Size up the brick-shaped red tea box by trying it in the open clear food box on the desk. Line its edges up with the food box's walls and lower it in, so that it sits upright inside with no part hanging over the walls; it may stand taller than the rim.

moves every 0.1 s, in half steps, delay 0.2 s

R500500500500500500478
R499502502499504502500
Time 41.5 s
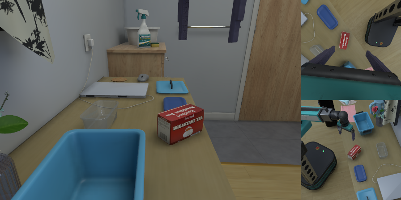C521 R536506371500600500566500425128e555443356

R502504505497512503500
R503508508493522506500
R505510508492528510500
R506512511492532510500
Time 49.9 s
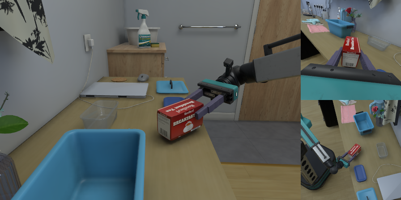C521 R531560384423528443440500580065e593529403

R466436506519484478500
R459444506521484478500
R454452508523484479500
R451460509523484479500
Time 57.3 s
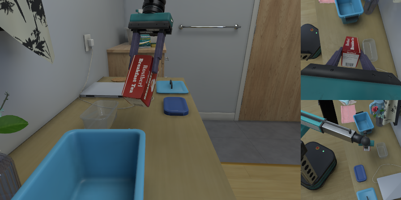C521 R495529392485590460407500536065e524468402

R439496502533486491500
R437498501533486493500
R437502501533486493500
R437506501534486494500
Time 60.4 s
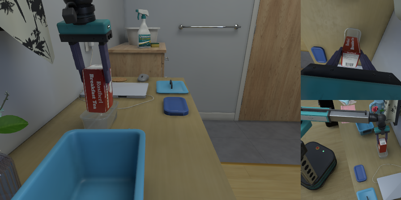C521 R461538393503597524401500514065e481470365

R500538500
R500538500
R501534498
R500528500
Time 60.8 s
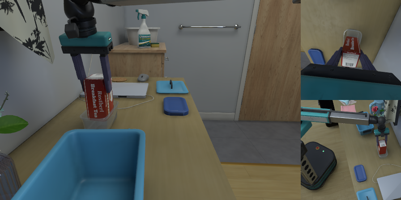C521 R461546394503597524401500514065e481477365

R500520500
R500514500
hold
R501506498
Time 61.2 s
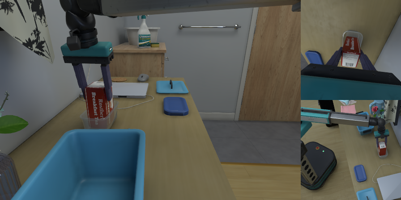C521 R461551394503597524401500514065e481483365

hold
hold
R500500500
hold
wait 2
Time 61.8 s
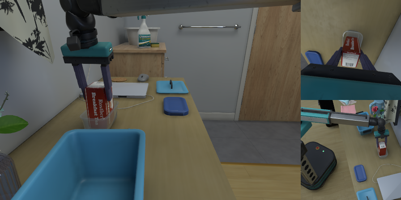C521 R461551394503597524401500514065e481483365

R500500500500500500540
R500500500500500500540
R500500500500500500540
R500500500500500500540
R500500500500500500540
R500500500500500500531
hold
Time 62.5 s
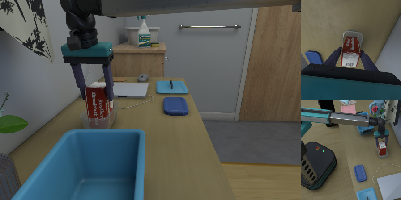C521 R461551394503597524401500514085e481483365

hold
R498496499
R499484497
R501468496
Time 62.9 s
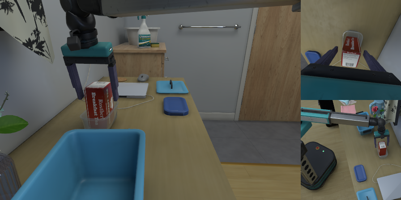C521 R461552394503597524401500514106e481483366

R501448498
R499428497
R499414497
R499412497
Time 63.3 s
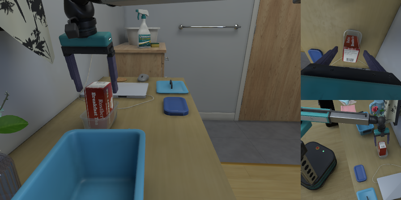C521 R461543393503597524401500514106e481477365

R499422497
R499438497
R499454497
R501472498
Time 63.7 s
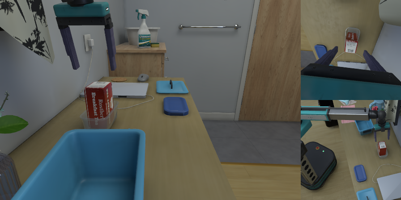C521 R461525392503597524401500514106e481461365

R500486500
hold
hold
hold
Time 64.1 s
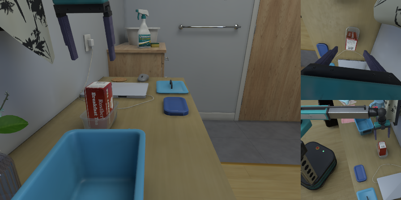C521 R461520392503597524401500514106e481455364

hold
hold
hold
hold
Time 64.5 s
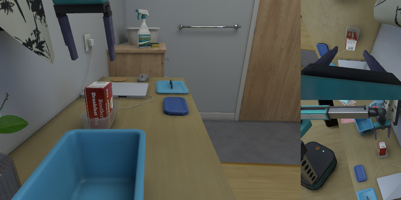C521 R461520392503597524401500514106e481455364

hold
hold
hold
hold
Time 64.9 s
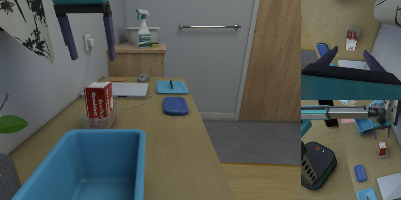C521 R461520392503597524401500514106e481455364

done
